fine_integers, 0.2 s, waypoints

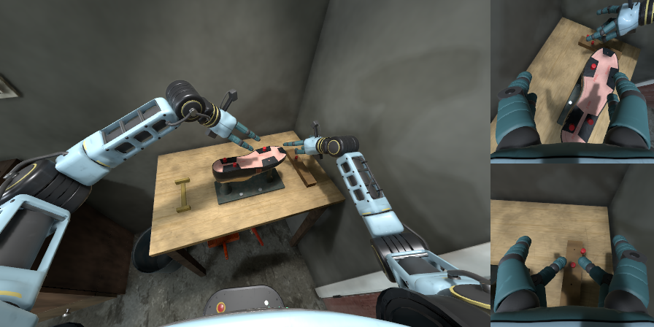R 648 -290 110, 74 23 -63, 29 -96 0, 112, tips 19 -67 131, 19 66 131, -19 17 131, -19 -17 131. L 565 -23 255, 40 -53 -75, -80 -61 1, 112, tips 19 66 131, 19 -66 131, -19 -66 131, -19 65 131. Base. Head -5 49. Camera 132 -7 598, 66 -5 -75, -8 -100 0
64766,-29033,10971,-26955,-4005,-12877,11170,1852,-6651,13080,1857,6601,13115,-1857,1695,13058,-1857,-1682,13076,56503,-2336,25482,23932,-11814,9097,11170,1878,6635,13086,1857,-6597,13126,-1857,-6579,13114,-1857,6546,13136,0,0,0,-817,8489

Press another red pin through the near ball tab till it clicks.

65491,-29071,7571,-27266,-3495,-12976,11144,1858,-6605,13175,1857,6572,13096,-1857,1675,13055,-1857,-1675,13081,56479,-2368,25465,23923,-11818,9099,11170,1857,6590,13111,1857,-6593,13130,-1857,-6639,13104,-1857,6541,13182,5,4,0,-812,8487
